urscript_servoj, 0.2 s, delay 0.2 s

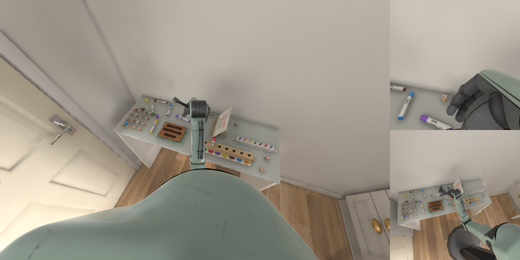R joints -13 17 126 6 -98 39, 603 193 167, 7 49 -87, 98 -21 -3, 22, tips 19 36 149, 30 76 150, 8 76 150, -13 49 80. Torso joints 628. Base. Head 13 55. Camera 100 16 747, 55 13 -82, 23 -97 0
servoj([-0.2312, 0.2928, 2.1939, 0.1101, -1.7172, 0.6863])
rq_move(207)
set_thumb([0.019, 0.036, 0.149])
set_index([0.030, 0.076, 0.150])
set_middle([0.008, 0.076, 0.150])
set_ring([-0.013, 0.049, 0.080])
set_torso([0.628])
set_base([0.000, 0.000, 0.0000])
set_head([0.2353, 0.9657])

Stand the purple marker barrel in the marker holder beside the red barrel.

servoj([-0.4610, 0.4725, 1.8365, -0.2438, -1.6825, 0.6770])
set_base([0.000, 0.000, 0.0003])
